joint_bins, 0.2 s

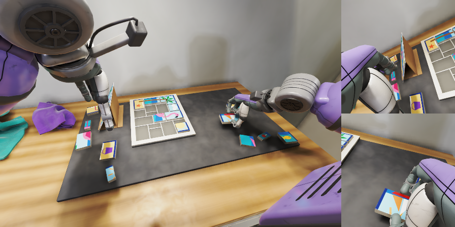R joints -43 73 69 125 59 -49 64, 436 -418 46, 17 27 -95, 87 -48 2, 24, tips 16 20 106, 16 74 108, 6 44 66, -10 42 58. L joints 121 14 -63 113 57 -115 82, 484 -31 206, 0 0 -100, -100 0 0, 96, tips 15 12 123, 21 -106 124, 4 -106 125, -13 -107 122. Torso joints 312. Base. Head -28 40. Camera 191 -41 403, 67 -37 -64, -48 -88 0

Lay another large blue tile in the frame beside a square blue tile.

127 144 127 113 181 146 54 23 128 128 128 128 128 128 128 128 127 128 128 128 128 128 128 128 128 128 128 255 128 128 128 128 128 128 128 128 128 128 128 128 128 128 128 128 128 128
